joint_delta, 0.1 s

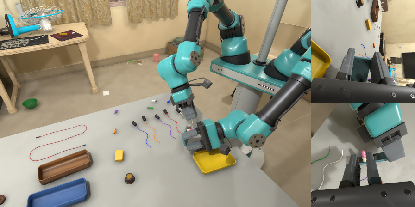R joints -18 60 69 19 47 -117, 733 55 105, 2 57 -82, 85 43 32, 16. L joints 7 60 82 121 36 -99, 808 107 60, 79 -54 -29, -5 -52 85, 33. Camera 1196 366 573, -54 -59 -60, -73 68 -1

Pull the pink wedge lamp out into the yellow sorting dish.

R497521483511497469500 L501503501504504495467
